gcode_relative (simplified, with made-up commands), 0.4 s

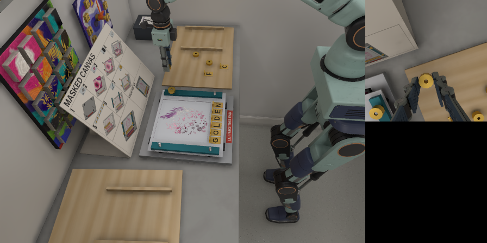R 652 -125 79, 0 0 -100, -7 -100 0, 29. Base. Camera 429 731 799, 13 -61 -78, -99 -13 -6

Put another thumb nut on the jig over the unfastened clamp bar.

G91 G1 X-7.1 Y81.3 Z15.3 A0.2 B0.0 C20.0 S19.4
